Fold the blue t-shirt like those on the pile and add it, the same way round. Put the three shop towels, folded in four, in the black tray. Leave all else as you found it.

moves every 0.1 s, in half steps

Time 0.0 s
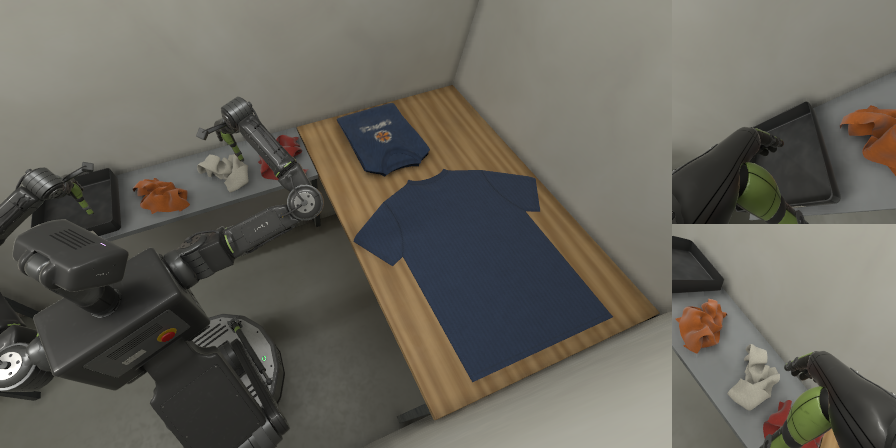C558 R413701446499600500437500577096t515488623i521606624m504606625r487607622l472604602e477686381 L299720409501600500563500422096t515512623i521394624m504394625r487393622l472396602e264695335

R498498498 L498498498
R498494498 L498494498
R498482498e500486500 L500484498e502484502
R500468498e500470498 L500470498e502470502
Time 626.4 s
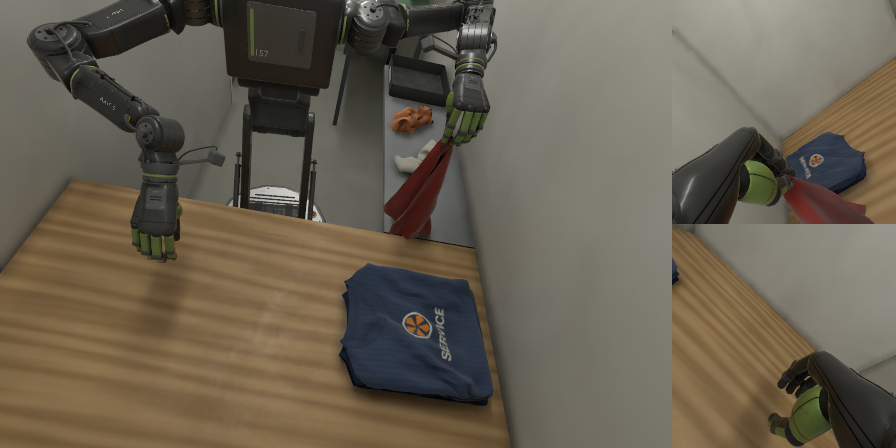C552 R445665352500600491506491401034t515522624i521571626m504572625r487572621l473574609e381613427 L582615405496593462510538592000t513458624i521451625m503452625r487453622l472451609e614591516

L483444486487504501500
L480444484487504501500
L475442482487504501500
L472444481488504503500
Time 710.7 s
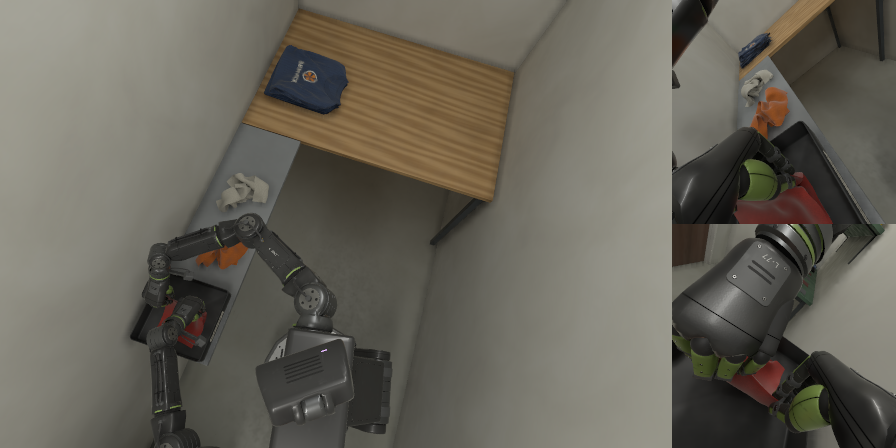C568 R374829300500600500464500407000t519535625i522550626m502548625r487547622l472549610e451768345 L402829291500600500474500403000t515460626i521446627m502451626r487453622l472451609e415773197

R508520514 L506520513
R506520513 L508520514
R506520513 L506520513
R506520513 L506520513
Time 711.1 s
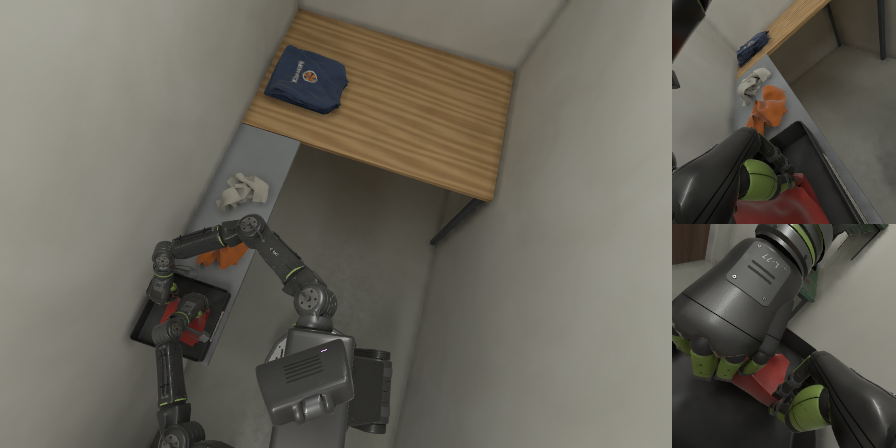C568 R375834304500600500464500407000t519535625i522550626m502548625r487547622l472549610e452770345 L403834295500600500474500403000t515460626i521446627m502451626r487453622l472451609e417775201

R506520513 L505520511
R505520511 L507520510
R507520510 L507520510
R507520510 L507522510
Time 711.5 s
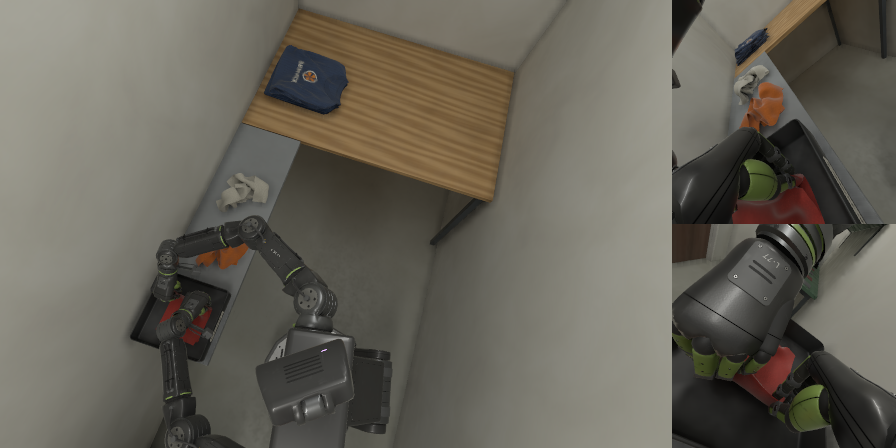C568 R376839306500600500464500407000t519535625i522550626m502548625r487547622l472549610e453772345 L404839297500600500474500403000t515460626i521446627m502451626r487453622l472451609e420778204

R507520510 L507520510501500502500
R506520508 L505518507
R505518507 L505518507
R503512505 L505514507
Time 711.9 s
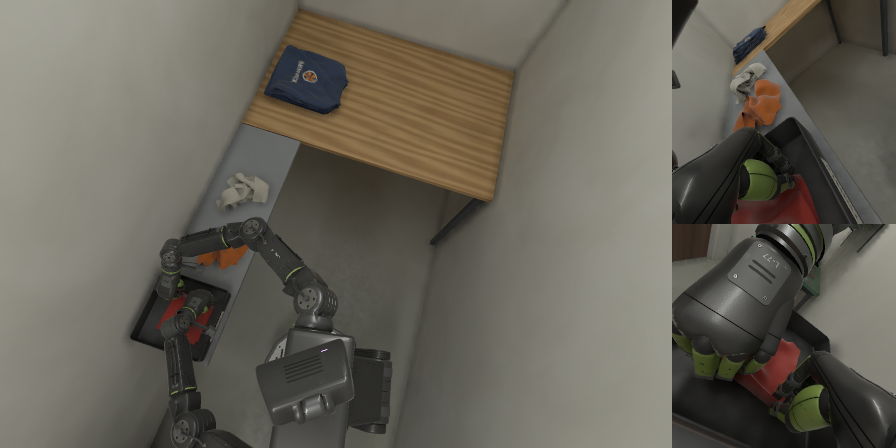C568 R377844309500600500464500407000t519535625i522550626m502548625r487547622l472549610e453774344 L405844300500600500474500403000t515460626i521446627m502451626r487453622l472451609e422780208

R502508503 L504510502
R503504500
L504504499
R502500499
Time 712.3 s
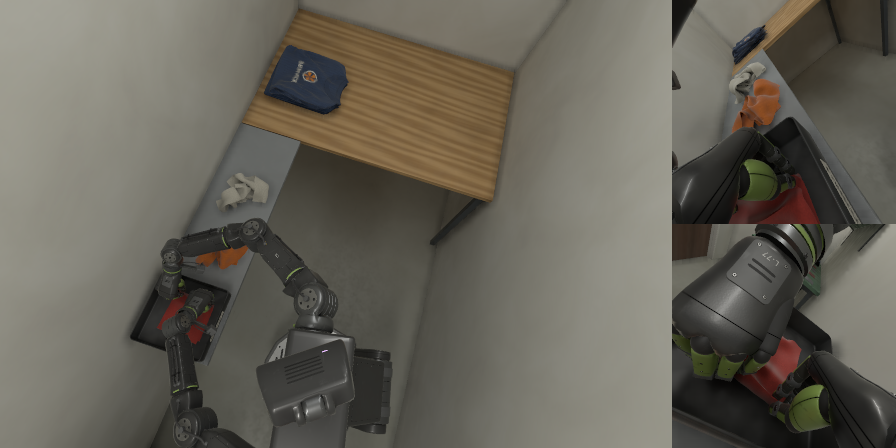C568 R377845309499600500464500407000t519535625i522550626m502548625r487547622l472549610e454775344 L405845300499600500474500403000t515460626i521446627m502451626r487453622l472451609e423780209

hold
hold
hold
R502494499502498499500 L499498496500498500500
R500492497
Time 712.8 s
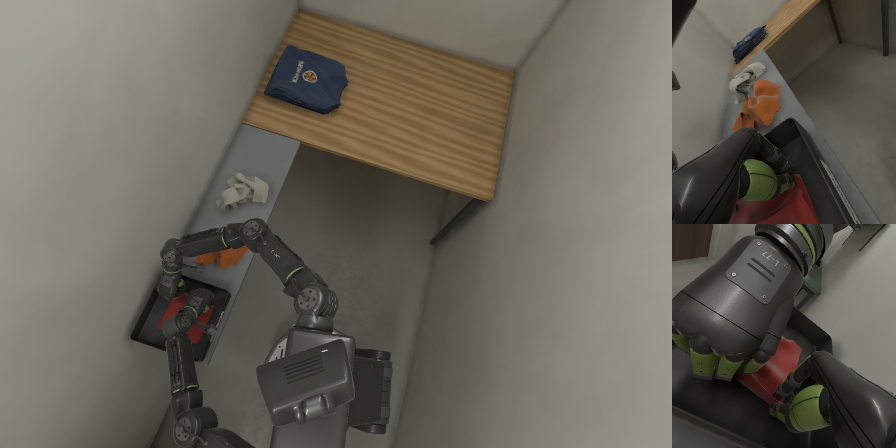C568 R377845309500600500464500407000t519535625i522550626m502548625r487547622l472549610e453775344 L405845300500600500474500403000t515460626i521446627m502451626r487453622l472451609e423780209

L498498497
hold
R502496499
hold
L502500496499500498500t504462480m503511494
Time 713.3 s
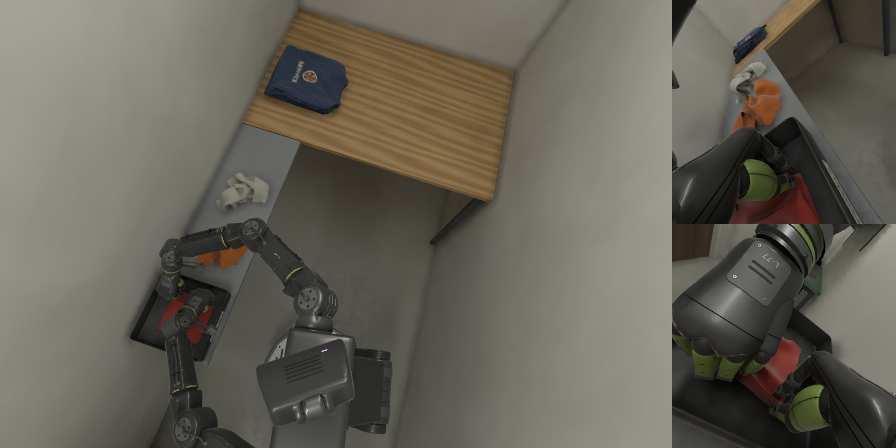C568 R377844309500600500464500407000t519535625i522550626m502548625r487547622l472549610e453775344 L405844300500600500474500403000t515460626i521446627m502451626r487453622l472451609e423780209

Rt499528488i498487494m502496497r500505500l499504500 Lt503473487i499516493m503505496r500495500l499495500
Rt497508496i499504500m502509500r500510500l499512501 Lt501495496i500500498m502493499r500490500l499488501
Rt496494499i499513500m501515500r500518500l499519501 Lt499511499i500488500m501487500r500480502l500483500
Rt495491499i498515500m501512499r501512500l500512500 Lt499515500i499488499m501488500r500486500
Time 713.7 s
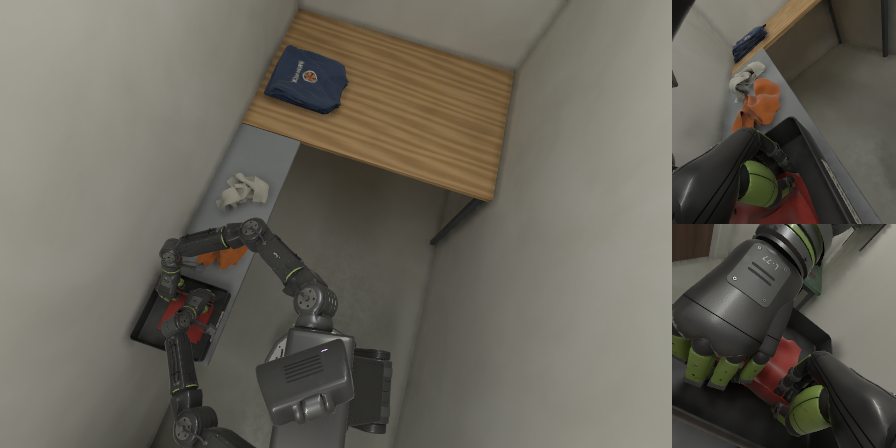C568 R376845309500600500464500407010t516534624i522559626m503559625r487561622l471564611e453775344 L405845300501600499474500403009t515464624i521439626m503441626r487437623l472437610e423780209

Rt497489501i499512499m501512500r501509500l501505499 Lt499515500i499489499m501489499l501494499
Rt499495500i499505499m501506500r500504500l501503499 Lt500506500i500496499m501494499r500498498l500496500
Rt500499500i500500499m500502500 Lt500501500i500499500m500498500l500497500
Ri500499500
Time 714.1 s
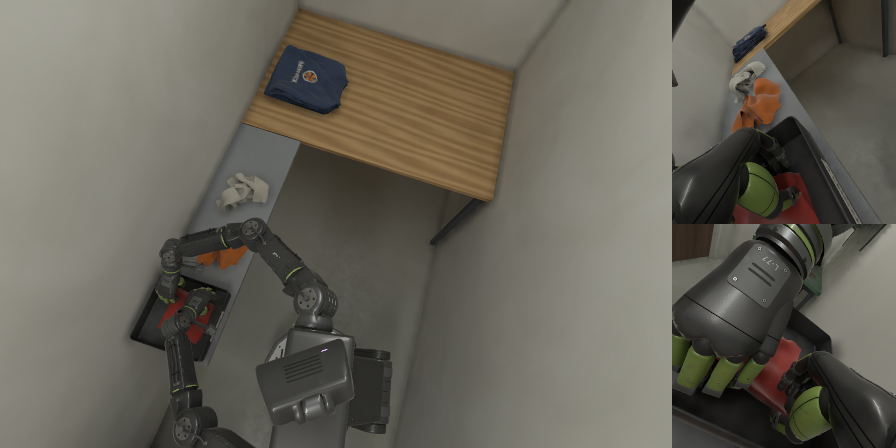C568 R376844309500600500464500407025t515527624i521567625m504567625r487567622l472569609e453775344 L405845300501600500474500403025t515473624i521433625m504434625r487433621l472431609e423780209

hold
Li500501500
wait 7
L502496496
hold
hold
hold
hold
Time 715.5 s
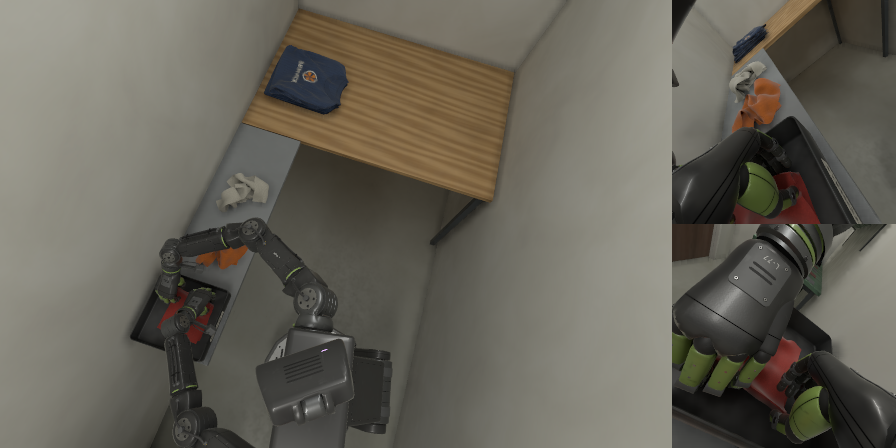C568 R376844309500600500464500407024t515527624i521566625m504567625r487567622l472569609e453775344 L405845300501600499475500403025t515473624i521434625m504434625r487433621l472431609e423780209

R502490499 L503490498
R502484499 L504482499
R503476500 L503474500501500502500
R504470499 L503470500
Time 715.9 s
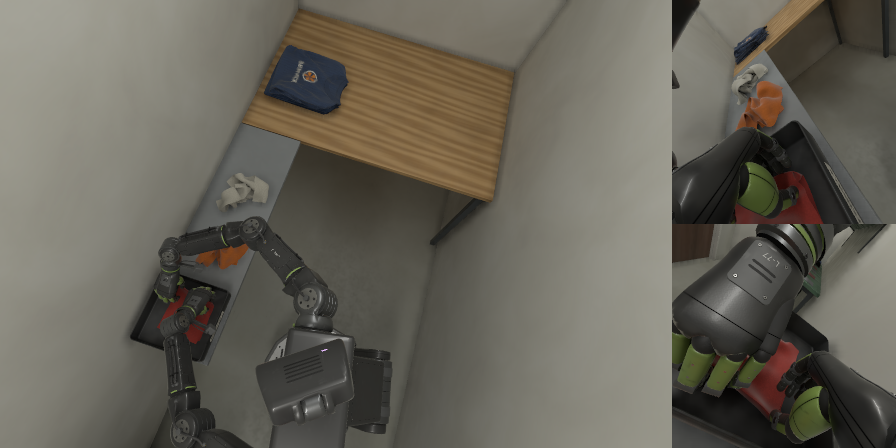C568 R377841310500600500464500407024t515527624i521566625m504567625r487567622l472569609e453774345 L405841300500600500474500403025t515473624i521434625m504434625r487433621l472431609e422779208

R503464498e499480508 L504466499e489480498
R503462498 L503464498
R502462499 L503462498
R503462498 L503462498
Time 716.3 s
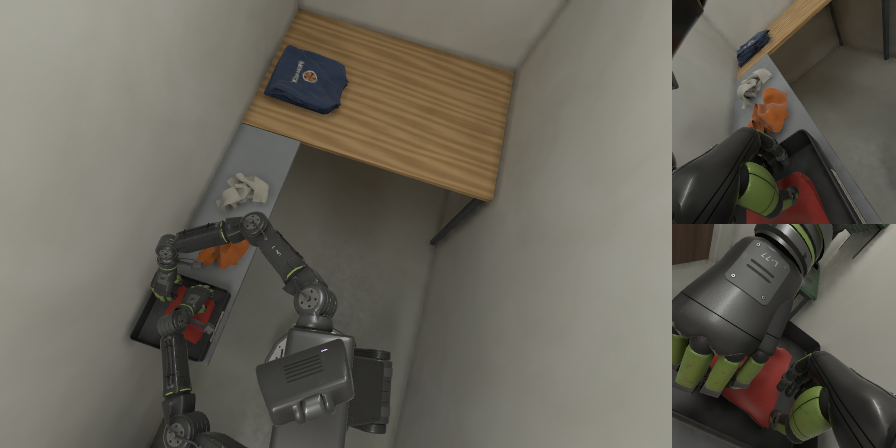C568 R377834310500600500464500407024t515527624i521566625m504566625r487567622l472569609e454770347 L406834300500600500474500403025t515473624i521434625m504434625r487433621l472431609e420775207

R502462496 L502462496
R502462496 L504462495
R501462494 L503460493
R501460492 L503462493
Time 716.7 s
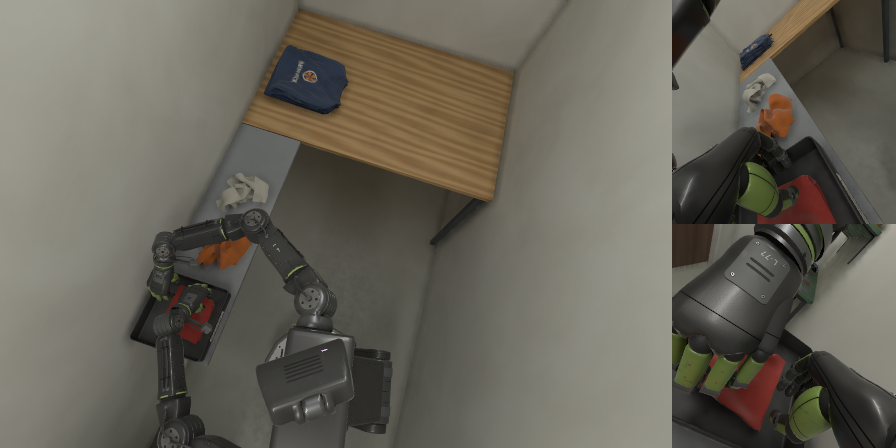C568 R377826309500600500464500407024t515527624i521566625m504566625r487567622l472569609e455767348 L406826300500600500474500403025t515473624i521434625m504434625r487433621l472431609e417771205

R501462492 L501462492
R501462492 L501462492
R501464492 L503464490
R503468490 L503470490e493480493
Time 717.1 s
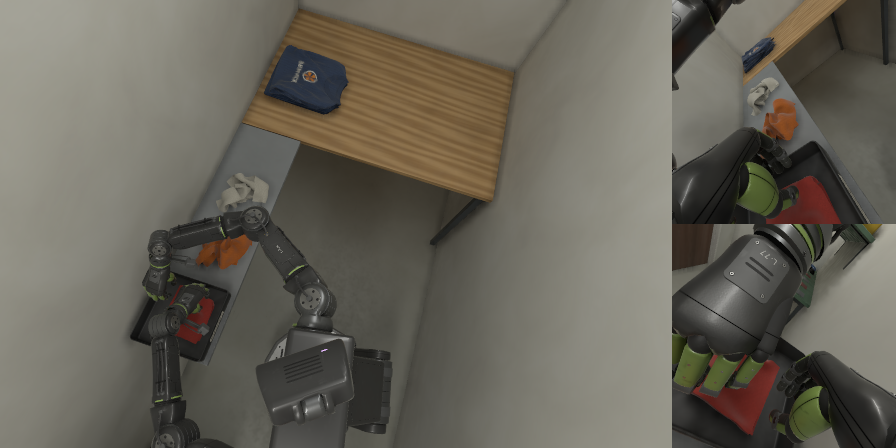C568 R377819308500600500464500407024t515527624i521566625m504566625r487567622l472569609e455764349 L406818298500600500474500403025t515473624i521434625m504434625r487433621l472431609e416768203

R501474492 L501476492
R501480494 L500480493
R501488494e496492498
Re496494498
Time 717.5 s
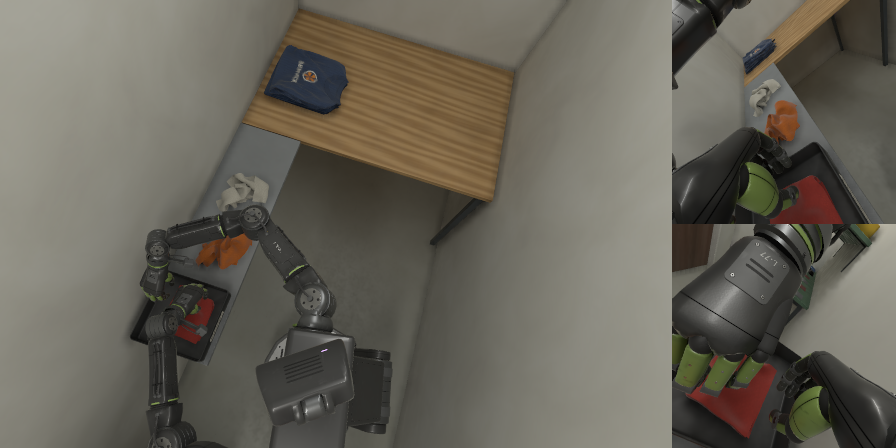C568 R376815307500600500464500407024t515527624i521566625m504566625r487567622l472569609e454762349 L405815297500600500474500403025t515473624i521434625m504434625r487433621l472431609e414765201

L503498498
hold
R503498498t500497500i500503500m500503500r500503500l500503500 Lt500503500i500497500m500497500r500497500l500497500
R504498502498504501500 L500496493501496502500
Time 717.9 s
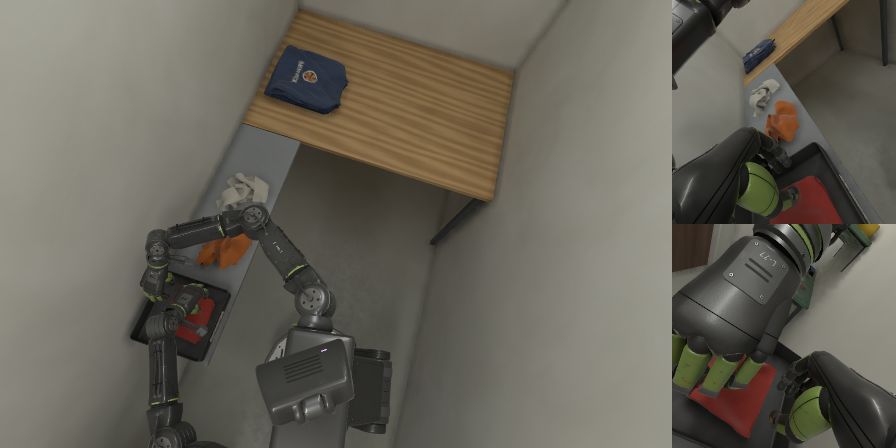C568 R377816307500600500464500407027t515526624i521568625m504568625r487568622l472570609e454762349 L406816297500600500475500403028t515475624i521432625m504432625r487432621l472429609e415765201

R506498505498510501500 L501496487501494502500t500502500
R508496511500516500500 L502494482500490500500
R510496515500518500500 L499494478500486500500
R512498516500520500500 L500494476500484500500
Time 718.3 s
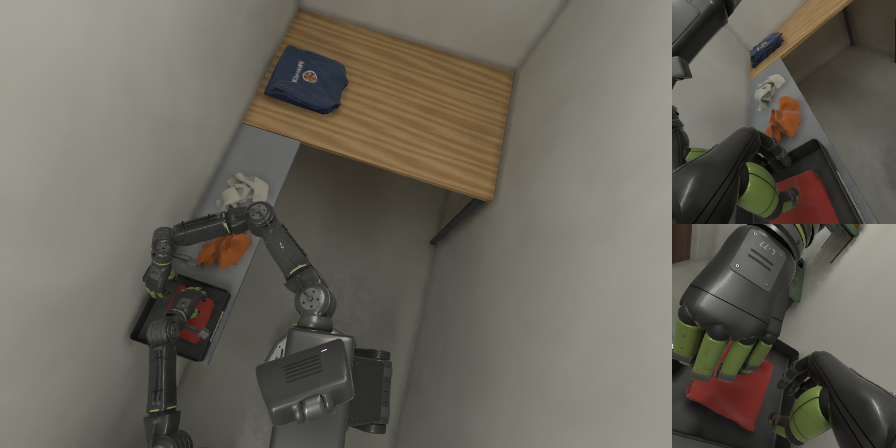C568 R378816310500600499453499411030t515524624i521569625m504569625r487569622l472572609e458761352 L405815294499600500483500401030t515476624i521431625m504431625r487430621l472428609e413764197

R511498519500524500500 L500494473500484500500
R511498519500526500500 L499492471500484500500
R511498519500524500500 L498492470502482499500
R510498517500524500500 L496492471502482499500
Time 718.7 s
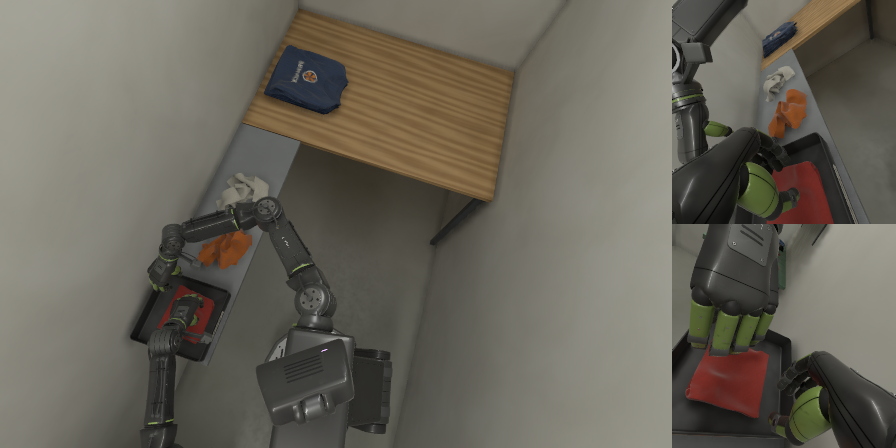C568 R380816314500600499438499422030t515524624i521569625m504569625r487569622l472572609e464761356 L404814288500600501496501400030t515476624i521431625m504431625r487430621l472428609e411763189

R512498516500524500500 L496494471500482500500
R512498516500524500500 L496494471500482500500
R510498517500524500500 L497494468500484500500
R509498516500524500500 L495492469500484500500e496488473
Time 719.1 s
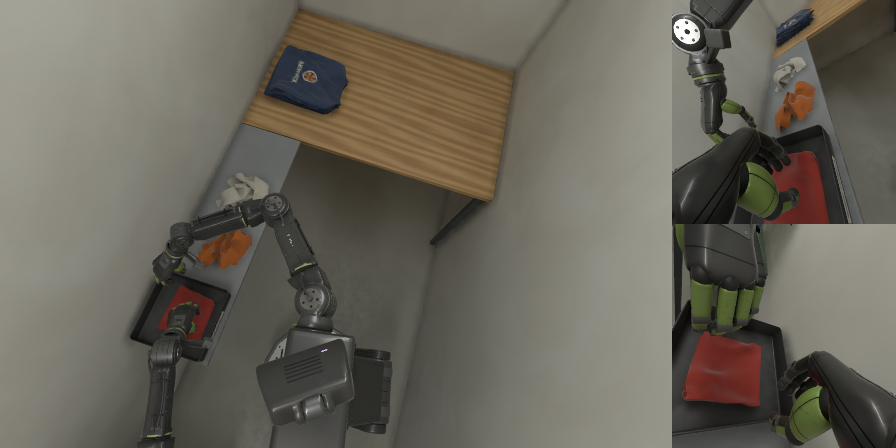C568 R382816318500600499425499434030t515524624i521569625m504569625r487569622l472572609e469759359 L403813282500600500509500400030t515476624i521431625m504431625r487430621l472428609e411762182

R510498515502524499500e520486511 L495492469500482500500
R509496516500524500500 L492492469500482500500
R509496513500524500500 L494494467500482500500
R510498515500522500500 L492494469500478500500
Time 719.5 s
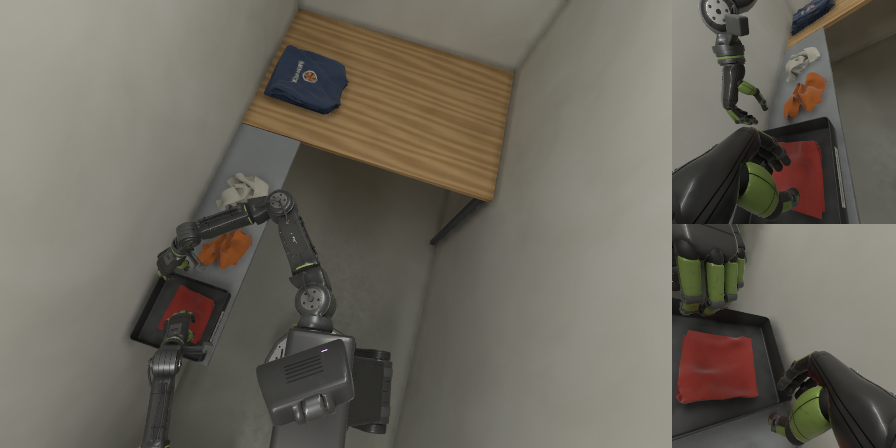C568 R383816322500600499414500449030t515524624i521569625m504569625r487569622l472572609e474757361 L401812276500600501523501403030t515476624i521431625m504431625r487430621l472428609e410761176

R508500514501520502500 L491494467500476500500
R509500513502518499500 L491494467500476500500
R509500513502518499500 L491492467500476500500
R509502513500518500500 L490494465500476500500
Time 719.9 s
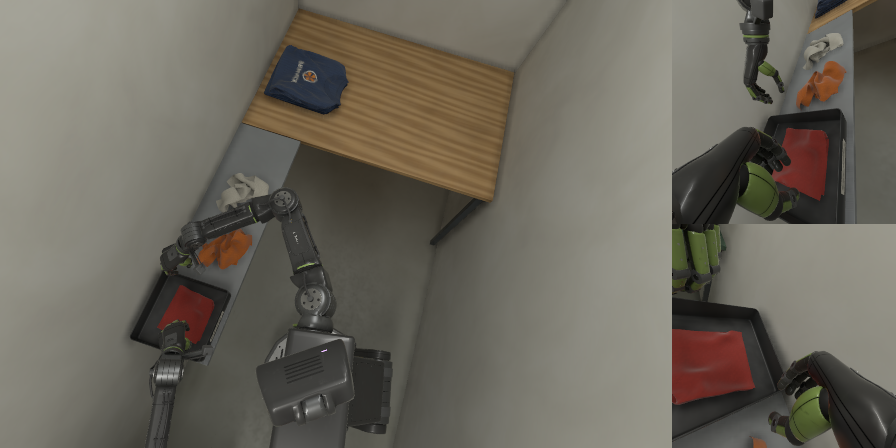C568 R385816325500600499408500461030t515524624i521569625m504569625r487569622l472572609e477756362 L399811269500600501540501409030t515476624i521431625m504431625r487430621l472428609e410760170

R509504513500518500500 L490494465500476500500
R508502511500518500500 L490494465500476500500
R508502511500518500500 L490494465500476500500
R509504513500520500500 L489494464500476500500
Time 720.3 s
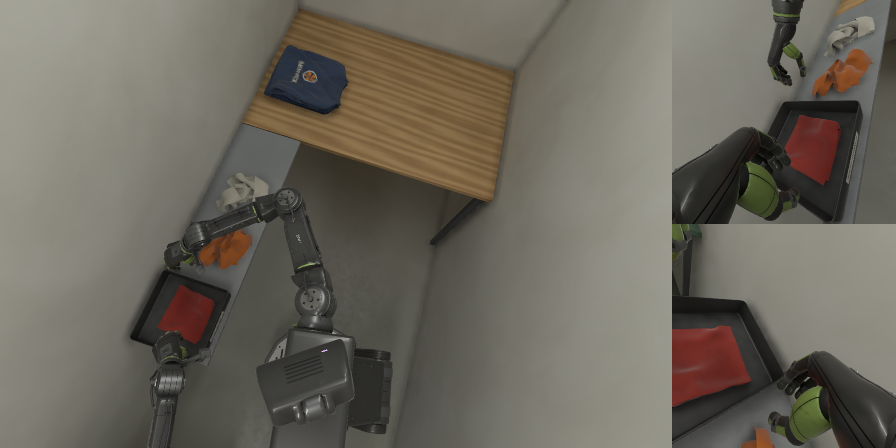C568 R386818329500600499403500474030t515524624i521569625m504569625r487569622l472572609e479756363 L396810262500600501556501417030t515476624i521431625m504431625r487430621l472428609e411761164

R508506511501520502500 L489494464500476500500e503494480
R507506510501518502500 L489494464500476500500e503492480
R508506511502518499500 L488494462498476501500
R508506511502518499500 L488494462498476501500
